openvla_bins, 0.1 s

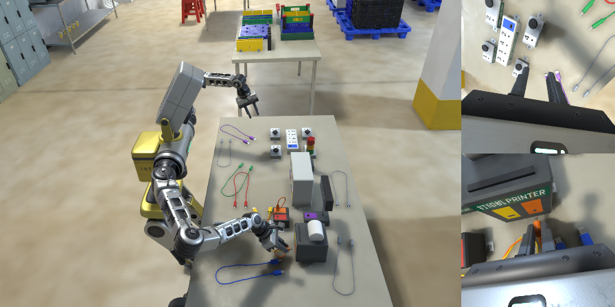R 221 382 1396, 68 61 41, -7 61 -79, 13. L 126 -213 1878, 39 75 53, -92 37 15, 34. Base. Camera 1208, -7 -80 -60

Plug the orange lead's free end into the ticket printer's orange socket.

128 128 128 128 128 128 0 128 128 128 128 128 128 79 128 128 128
